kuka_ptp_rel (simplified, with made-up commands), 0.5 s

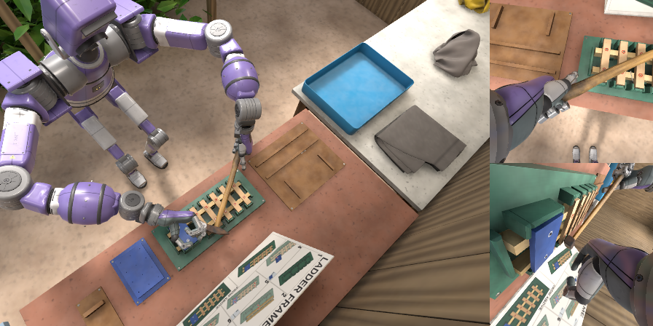R joints 132 45 -112 90 -8 -21 18, 757 -174 899, 95 -25 -19, 23 96 -12, 7, tips 17 31 107, 18 62 108, 6 44 74, -10 40 66. L joints 135 36 -103 72 108 -75 68, 606 131 848, -45 -50 -74, -70 -31 64, 0, tips 64 -97 79, 22 -39 63, 6 -41 53, -12 -40 47. Torso joints 270. Base. Camera 902 -226 1770, -23 37 -90, 75 65 8

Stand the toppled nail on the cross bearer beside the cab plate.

R: PTP_REL {A1 7.15, A2 -2.11, A3 -6.06, A4 4.12, A5 12.44, A6 -10.13, A7 3.52}
R: GRIP(0.0)
R: SET_thumb({thumb_x 0.5, thumb_y 4.1, thumb_z -1.9})
R: SET_index({index_x 0.5, index_y -3.3, index_z -1.1})
L: PTP_REL {A1 0.86, A2 0.01, A3 0.78, A4 -0.72, A5 0.46, A6 -1.77, A7 -0.39}
SET_torso({t1 3.6})
